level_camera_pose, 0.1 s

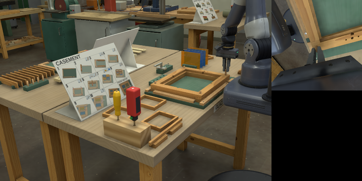R 484 549 1620, 0 100 1, -79 0 61, 8. Base. Camera 642, -2 38 93, 100 4 0
R621637655500600501421500561008 B500500500

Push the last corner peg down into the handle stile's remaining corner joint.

R621641655500600501421500561000
